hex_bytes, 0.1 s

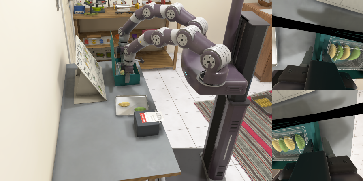R -90 840 1625, -7 99 -14, -18 12 98, 35. L -51 841 1394, -11 99 12, -16 -14 98, 35. Base. Camera 888, 1 56 83, 100 -1 0

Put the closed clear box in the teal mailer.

7FE80683A8008008009D37F17F883D8008008009D9800800800
